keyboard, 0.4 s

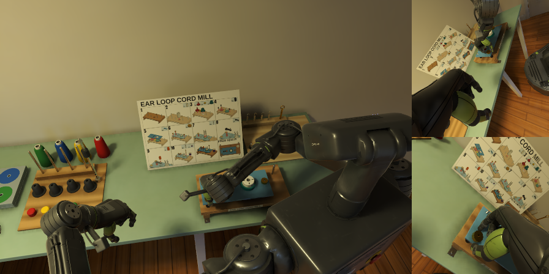R -20 910 596, 0 100 0, -23 0 97, 17, tips 15 24 124, 15 70 126, 6 43 72, -10 41 62, -22 39 57. L -254 774 404, 1 100 0, -61 0 -79, 25, tips 15 -19 125, 15 -74 125, 7 -44 74, -10 -41 66, -21 -39 60. Base. Camera 1770, -2 71 70, 100 3 0

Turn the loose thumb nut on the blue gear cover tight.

R> r7 w1 q43 ring 0 0 2 little 0 0 1 L> x1
